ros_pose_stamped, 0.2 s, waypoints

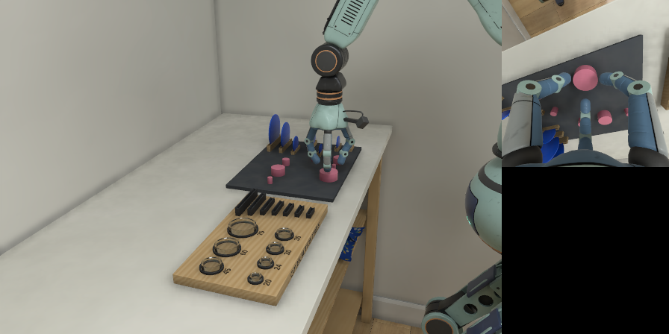R 382 -4 57, 0 0 -100, 76 65 0, 50, tips 0 -34 147, 29 16 146, -28 16 147. Base. Camera 122 1093 504, 36 -85 -38, -93 -38 -4
pose: {position: {x: 0.3821, y: -0.0035, z: 0.0569}, orientation: {x: -0.418, y: -0.908, z: 0.002, w: 0.001}}
gripper: {position: 0.0502}
thumb: {thumb_x: 0.0000, thumb_y: -0.0335, thumb_z: 0.1470}
index: {index_x: 0.0287, index_y: 0.0165, index_z: 0.1464}
middle: {middle_x: -0.0283, middle_y: 0.0165, middle_z: 0.1466}
base: {forward: 0.0000, left: 0.0000, turn_left: 0.000}

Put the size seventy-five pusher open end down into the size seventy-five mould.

pose: {position: {x: 0.3812, y: -0.0031, z: 0.0519}, orientation: {x: -0.418, y: -0.908, z: 0.002, w: 0.000}}
thumb: {thumb_x: 0.0000, thumb_y: -0.0336, thumb_z: 0.1469}
index: {index_x: 0.0287, index_y: 0.0166, index_z: 0.1470}
middle: {middle_x: -0.0283, middle_y: 0.0167, middle_z: 0.1472}
